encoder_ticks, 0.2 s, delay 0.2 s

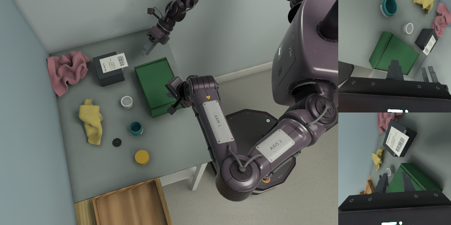R joints 86 49 -100 94 -26 -1 -22, 641 -93 951, 52 57 -63, -20 -64 -74, 36. L joints 104 51 -107 123 -54 -17 36, 500 98 969, 46 -29 -84, 71 -45 54, 0. Torso joints 717. Base. Camera 404 610 1953, 8 -40 -91, -99 -17 -1
3021,2608,914,3120,1747,2039,1801,36,3226,2628,835,3442,1434,1860,2453,0,717,0,0,2048

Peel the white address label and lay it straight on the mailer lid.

2905,2616,949,3042,1933,2045,1934,36,3226,2628,835,3443,1433,1861,2454,0,717,0,0,2048
